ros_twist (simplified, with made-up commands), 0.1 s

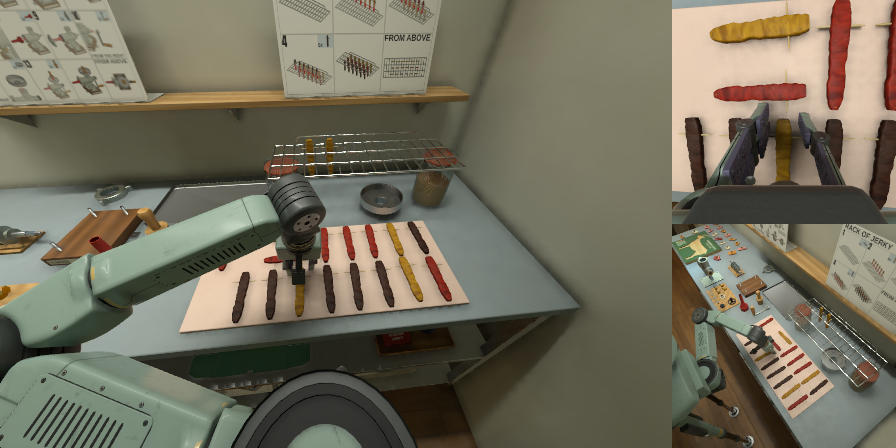R 575 40 33, 28 8 -96, -1 -100 -9, 38. Base. Head -6 43. Camera 238 -9 476, 73 -8 -68, -11 -99 0

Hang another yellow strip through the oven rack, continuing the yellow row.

twist: {linear: {x: 0.000, y: 0.000, z: 0.000}, angular: {x: 0.00, y: 0.00, z: 0.00}}
gripper: {position: 0.011}
cmd_vel: {linear: {x: 0.000, y: 0.000}, angular: {z: 0.00}}
head: {pan: 0.00, tilt: 0.00}
